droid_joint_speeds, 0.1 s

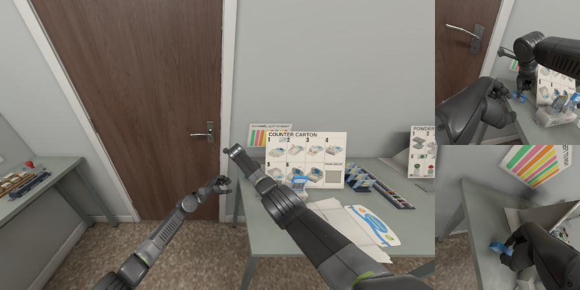R joints 62 7 -31 34 -9 -88 68, 639 -306 851, -18 -10 -98, 50 -87 -1, 5, tips 15 31 124, 16 58 126, 7 43 74, -10 41 66, -22 39 60. L joints 36 3 -45 67 76 -18 10, 552 -158 895, 1 -91 -42, -96 12 -27, 30, tips 15 -24 125, 21 -69 126, 4 -69 125, -12 -70 122, -27 -72 109. Torso joints 326. Base. Camera 91 -17 1439, 83 -15 -54, -18 -98 0

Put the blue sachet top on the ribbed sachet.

[0.00, 0.00, 0.00, 0.00, 0.00, 0.00, 0.00, 1.00, 0.000, -0.012, 0.000, 0.000, 0.000, 0.000, 0.000, 0.000, 0.000, 0.000, 0.000, 0.000, 0.000, 0.000, 0.000, 0.00, 0.00, 0.00, 0.00, 0.00, 0.00, 0.00, 0.69, 0.000, 0.000, 0.000, 0.000, 0.000, 0.000, 0.000, 0.000, 0.000, 0.000, 0.000, 0.000, 0.000, 0.000, 0.000, 0.000, 0.000, 0.000, 0.00]
